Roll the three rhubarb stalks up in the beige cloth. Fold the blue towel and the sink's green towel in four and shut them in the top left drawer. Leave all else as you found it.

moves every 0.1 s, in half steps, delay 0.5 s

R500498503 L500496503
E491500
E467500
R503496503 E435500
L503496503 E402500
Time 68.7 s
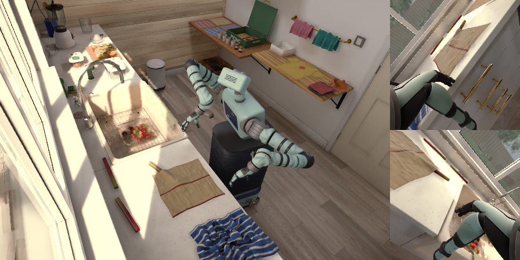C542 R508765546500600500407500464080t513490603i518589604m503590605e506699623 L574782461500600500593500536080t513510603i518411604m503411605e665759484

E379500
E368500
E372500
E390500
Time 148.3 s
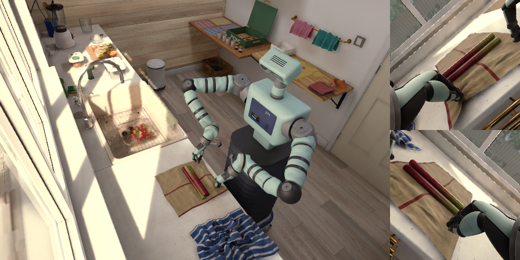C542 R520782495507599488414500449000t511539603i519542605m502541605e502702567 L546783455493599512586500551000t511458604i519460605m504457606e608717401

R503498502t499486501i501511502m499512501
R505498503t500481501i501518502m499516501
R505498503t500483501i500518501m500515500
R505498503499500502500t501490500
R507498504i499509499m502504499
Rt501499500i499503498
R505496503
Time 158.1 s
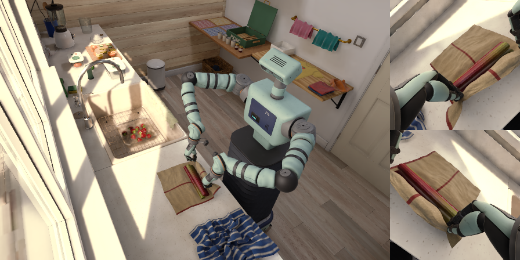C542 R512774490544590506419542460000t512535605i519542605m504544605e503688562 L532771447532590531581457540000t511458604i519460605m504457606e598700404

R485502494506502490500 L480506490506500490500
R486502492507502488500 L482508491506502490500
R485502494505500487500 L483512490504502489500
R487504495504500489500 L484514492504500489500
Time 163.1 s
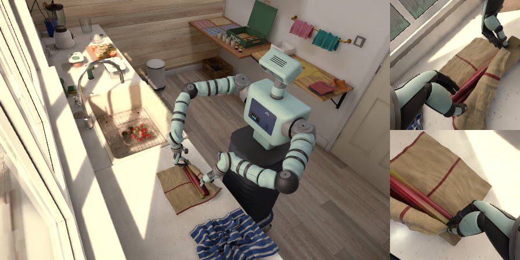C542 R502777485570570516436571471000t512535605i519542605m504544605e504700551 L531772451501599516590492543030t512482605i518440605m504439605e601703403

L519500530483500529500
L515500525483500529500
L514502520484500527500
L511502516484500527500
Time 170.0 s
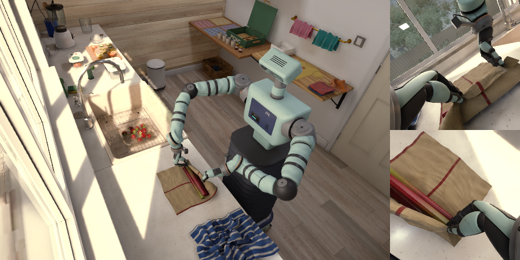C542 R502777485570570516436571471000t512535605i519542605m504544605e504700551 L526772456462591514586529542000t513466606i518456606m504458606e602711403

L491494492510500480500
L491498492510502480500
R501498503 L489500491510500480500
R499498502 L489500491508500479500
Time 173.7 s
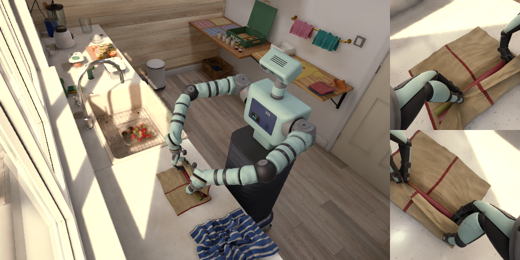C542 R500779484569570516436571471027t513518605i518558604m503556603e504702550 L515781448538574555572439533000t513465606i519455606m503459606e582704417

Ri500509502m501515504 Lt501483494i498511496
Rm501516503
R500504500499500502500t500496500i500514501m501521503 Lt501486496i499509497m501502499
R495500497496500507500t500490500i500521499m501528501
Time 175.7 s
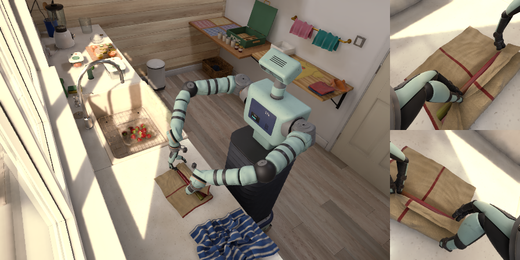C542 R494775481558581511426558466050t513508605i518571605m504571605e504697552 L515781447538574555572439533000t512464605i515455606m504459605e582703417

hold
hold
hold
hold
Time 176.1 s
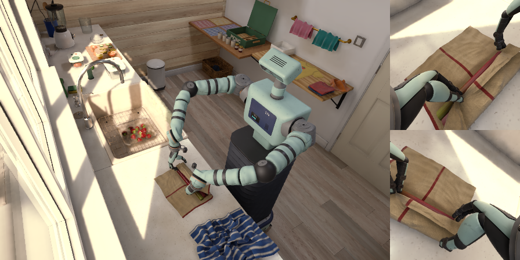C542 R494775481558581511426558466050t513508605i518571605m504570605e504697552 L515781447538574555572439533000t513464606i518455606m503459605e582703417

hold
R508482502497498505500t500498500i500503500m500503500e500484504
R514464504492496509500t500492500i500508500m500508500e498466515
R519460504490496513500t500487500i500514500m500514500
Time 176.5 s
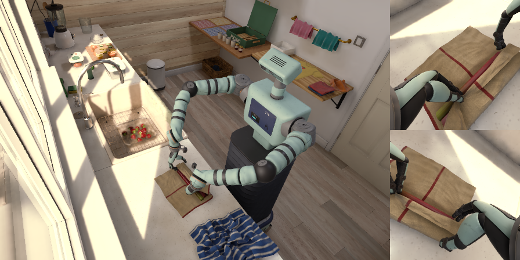C542 R494775481558581511426558466050t513508605i518571605m504570605e504697552 L515781447538574555572439533000t513464606i518455606m503459605e582703417

R523468504489496514500t500487500i500512500m500513500 Lt501479492i499513495m500504498
R530482509487494518500 Lt501485495i499510496m500503499
R537494513486492520500
R547502519483490520500
R557506522482488522500
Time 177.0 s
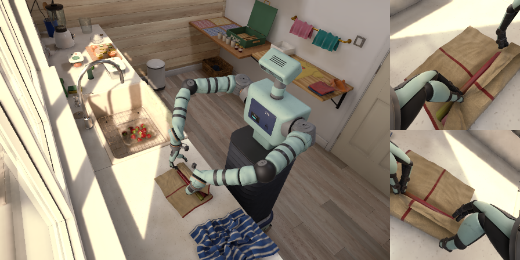C542 R496771481554584509424553462058t513504605i518575605m504575606e503690555 L515781447538574555572439533000t513464606i518455606m503459605e582703417

R560508524481488524500 Lt501484495
R557510522483488525500
R544510517484490523500
R530512509483494520500
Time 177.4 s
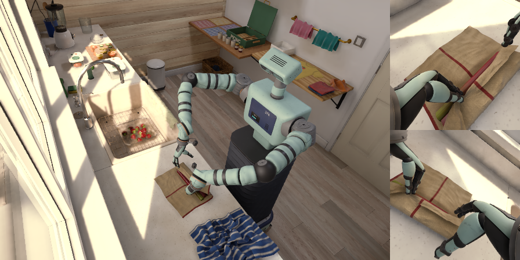C542 R502768483541591502419537454080t512493604i518585605m504586606e503686561 L515781447538574555572439533000t513465606i519456606m503460605e582703417

R515522502484498519500
R505528496487498518500
R497528493489500514500
R492526493490500513500
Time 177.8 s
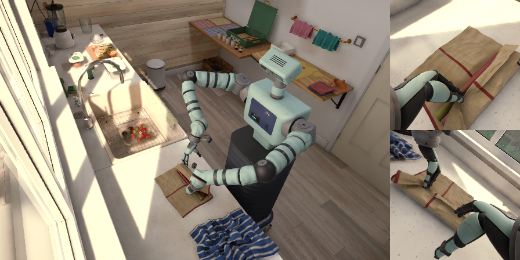C542 R514771487523597492419514443080t512493604i518585605m504586605e502689567 L515781447538574555572439533000t513465606i518456606m503460605e582703417

R490516489492500509500e500524496
R487506487496500507500e501508487
R482502487497500505500
R480498483497500505500 Lt501483495
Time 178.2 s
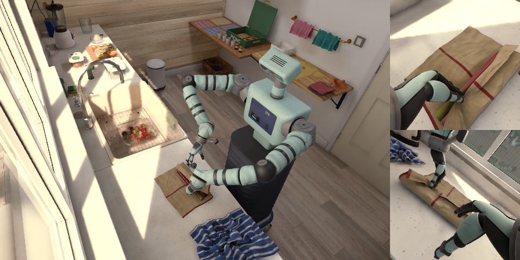C542 R516776487510598481420497440080t512493604i518585605m504586605e502700568 L515781447538574555572439533000t513465606i518456606m503460605e582703417

R478498482497500505500 Lt501484495
R475498483497500505500
R477500484
R479502485
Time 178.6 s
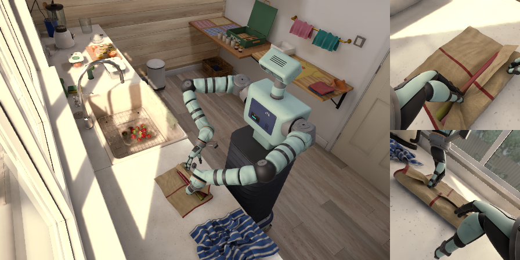C542 R513780484504597477420489441080t512493604i518585605m504586605e502703567 L515781447538574555572439533000t513465606i518456606m503460605e582704417

R479502485
R481504484502500497500e501494482
R485506486503500495500e501490479
R487508490504500493500
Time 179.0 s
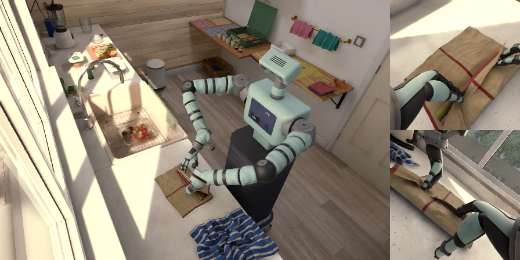C542 R507780480500597475421485441080t512493604i518585605m504586605e502704565 L515781447538574555572439533000t513465606i518456606m503460605e582704417

R494508494504500493500
R499506497504500493500 Lt501482494i498511496
R500508500506500494500 Lt501484495i499509497
R502506501506500494500
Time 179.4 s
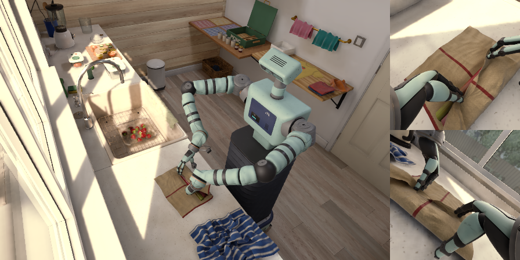C542 R502782477502597476421487441080t512493604i518585605m504586605e502703562 L515781447538574555572439533000t513465606i518456606m503460605e582703417

hold
R502498501
hold
hold
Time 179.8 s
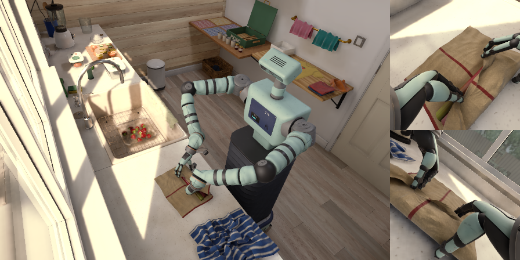C542 R501784475507597479420493440080t512493604i518585605m504586605e502703560 L515781447538574555572439533000t513465606i518456606m503460605e582704417

Lt501485495
Lt500492498i498503499m500497500
Lt499507500i499490501m500489501
Lt500513499i499485500m499480502
Lt500518498i500484499m500481501
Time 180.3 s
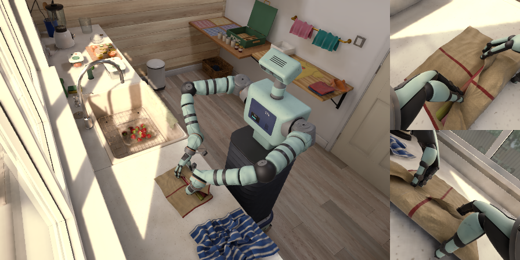C542 R501785476509598481420496440080t512493604i518585605m504586605e502702559 L515781447538574555572439533000t513465606i519456606m503460605e582704417

Li500482498m500482501
Lt500509499i500484497m501483501
Li499493499m501484502
Lt500501500i500501500m501486502
Li500504501m500500501
Li500504501m499505501
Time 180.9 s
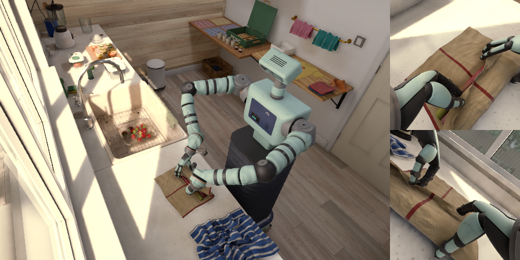C542 R501785476509598481420496440080t512493604i518585605m504586605e502702559 L515780447538574555572439533016t513476605i518446606m503449603e582703417

Lt500493499i500501500m499501500
Lt501484497i500506499m500502499
Lt500500501i500501500m500503500
Lt500499500i500503500m500503500
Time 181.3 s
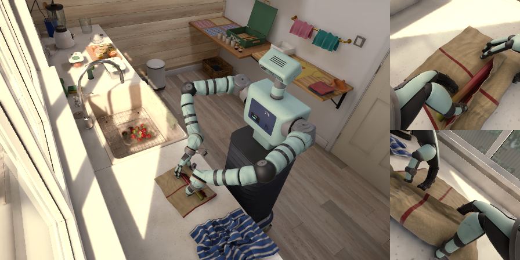C542 R501785476509598481420496440080t512493604i518585605m504586605e502702559 L515781447538574555572439533035t513482604i518436605m504432605e582704417

Lt499509502i500498501m500503501
hold
Lm500501500
hold
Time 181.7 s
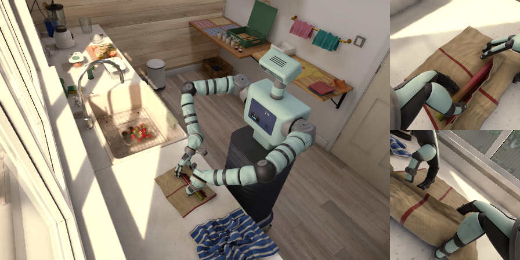C542 R501785476509598481420496440080t512493604i518585605m504586605e502702559 L515781447538574555572439533023t513474603i518441605m503436605e582704417

hold
L503482499497500501500
L503466499496498502500t501506500i500494500m500495500
L504456498497498505500t501511500i500489500m500489500
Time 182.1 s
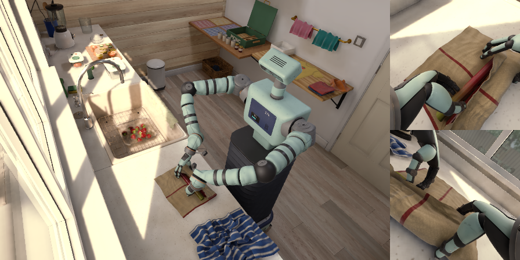C542 R501785476509598481420496440080t512493604i518585605m504586605e502702559 L515781447538574555572439533028t512480605i518440605m503439606e582704417

L502454497494498506500t500516500i500484500m500484500
L502462497494496506500t500518500i500482500m500482500
L505470499493496508500t500519499i500482499m500481500
L514480504489496510500t500515498i500487499m500486500e508464495
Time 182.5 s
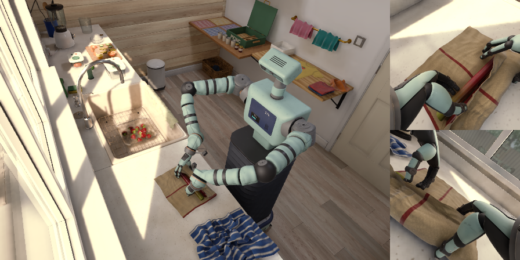C542 R501785476509598481420496440080t512493604i518585605m504586605e502702559 L515779447538575554572439534029t512482605i518440605m503439605e583701416

L524488507488494512500i500493498
L539492516485494514500
L553494525481494517500
L561494530479492520500
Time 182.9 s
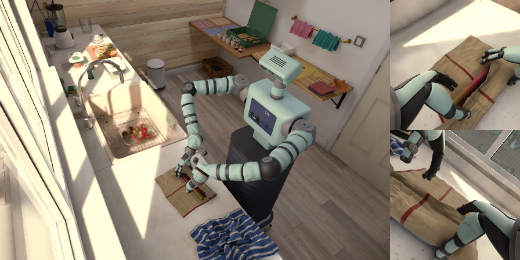C542 R501785476509598481420496440080t512493604i518585605m504586605e502702559 L515771446533579552574444538065t513499605i518421606m503422606e585693414

L565494532479492520500
L562494532481492521500
L554496530480492521500
L541496522482494519500
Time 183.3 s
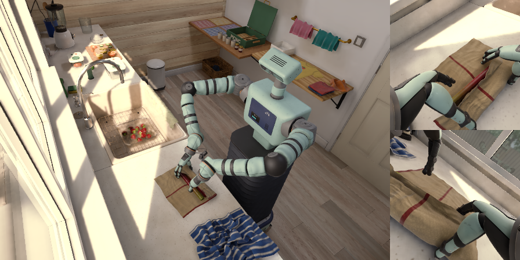C542 R501785476509598481420496440080t512493604i518585605m504586605e503702559 L521769448522587544577457547080t513510603i518414605m503411606e589682412

L527498514484494519500
L515508509488496516500
L506518506489498514500e490546494
L502530504489498514500e492564490
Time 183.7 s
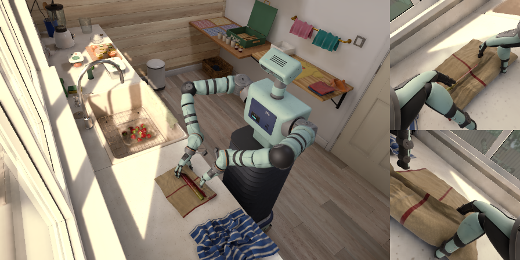C542 R501785476509598481420496440080t512493604i518585605m504586605e503702559 L534768455505595530579478557080t512511603i518415605m503411605e591676412

L501538503490500513500e498578487
L501536503491502511500e503572488
L500528500494500510500e509562489
L498520496496500507500e510550492
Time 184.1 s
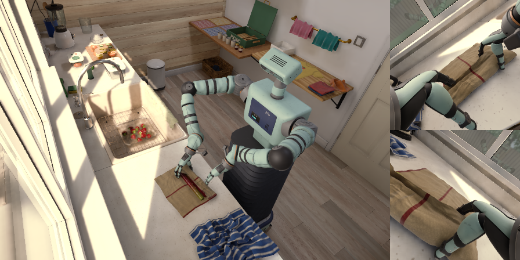C542 R501785476509598481420496440080t512493604i518585605m504586605e503702559 L538770457491598519579496561080t512511603i518415605m503411605e589682412

L492508493497500505500e508528495
L486504489498500503500e511524493
L478500487498500503500e515526490
L477502484498500503500e510520494
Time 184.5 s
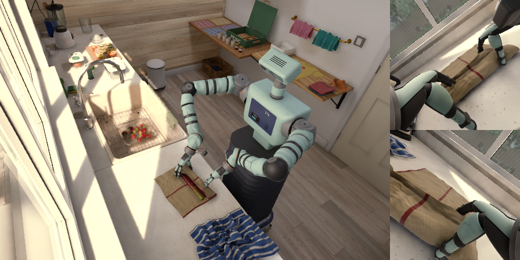C542 R501785476509598481420496440080t512493604i518585605m504586605e502702559 L538778457482598512579507561080t512511603i518415605m503411605e590697410

L475502483498500503500e503508499
L477500484498500503500e496500502
L479502485
L480502486501500498500
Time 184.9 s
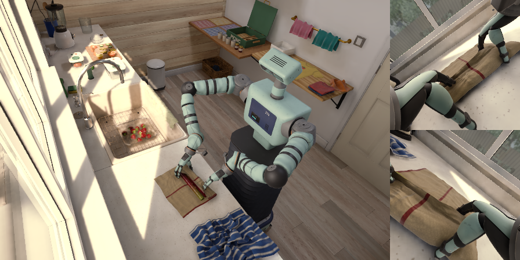C542 R501785476509598481420496440080t512493604i518585605m504586605e502702559 L535780455479597510579511561080t512511603i518415605m503411605e592703408

L482502487502500497500
L486504489503500495500
L491504492505500496500
L493504496505500496500
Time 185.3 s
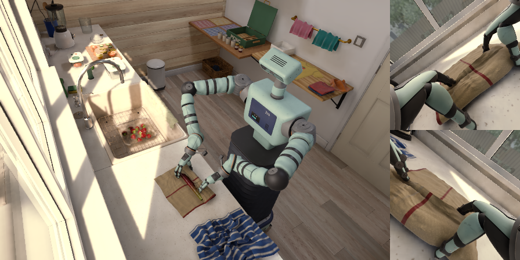C542 R501785476509598481420496440080t512493604i518585605m504586605e502702559 L529781451477597508579514560080t512511603i518415605m503411605e592704408

L498506499506500494500
L500506500504500493500
L500506500503500495500
L502502501
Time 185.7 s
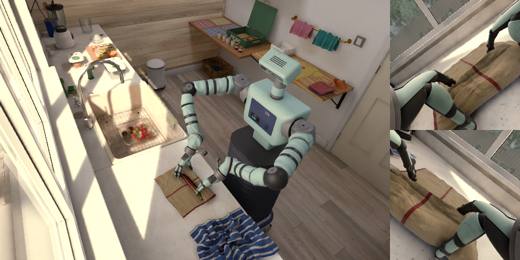C542 R501785476509598481420496440080t512493604i518585605m504586605e502702559 L525783448480597510579510561080t512511603i518415605m503411605e592703408

hold
hold
Rt500504500i500497500m500498500 L501498498t500497501i500501500m500503500
Rt500506500i500495500m500496500 L499498497t500495502i500503500m500505500
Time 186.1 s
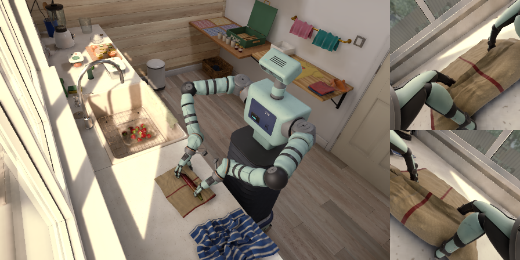C542 R501785476509598481420496440080t512493604i518585605m504586605e502702559 L524785448484598514579504561080t512511603i518415605m503411605e591703409

Ri500495500m500496500 L498498499i500502500
Rt500505500i500495500m500495500 L498496499t500496501i500499499m500504500
Rt500506500i500495500m500495500 L498496499t500494500m500504499
Rt500506500i500495500m500495500 L498498499i500497498m500505500
Rt500506500i500495500m500495500 Lt500496500i500492498m500505500
